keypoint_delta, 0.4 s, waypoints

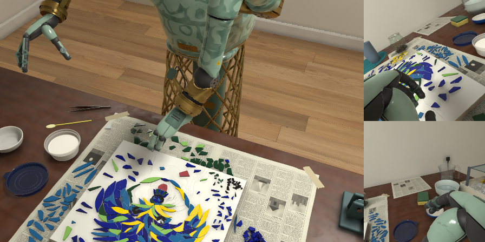R -314 501 726, 33 66 -68, -91 2 -42, 81, tips 13 -10 103, 18 89 104, 3 90 105. L -54 656 611, -30 94 17, 50 0 87, 14, tips 15 -21 90, 15 -58 92, 6 -37 62. Camera 725, 0 69 72, 100 0 0

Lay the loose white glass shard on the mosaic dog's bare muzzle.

R468492517502498501502501501 L462495518534506502518506515t500500500i500500500m500500500
